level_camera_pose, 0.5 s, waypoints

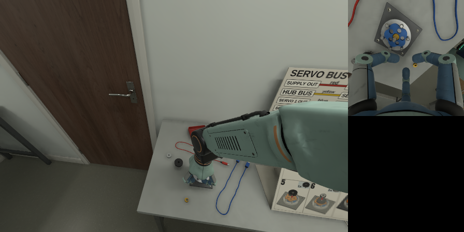R 98 554 246, 1 100 1, -9 1 -100, 31, tips 0 -24 133, 20 11 133, -20 12 133. Base. Camera 625, 0 66 75, 100 0 0
R525639312501600501491501400031t500500500i500500500m500500500 B500500500

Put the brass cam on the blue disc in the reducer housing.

R513645297500600500492500400015t500503499i494496498m507496498
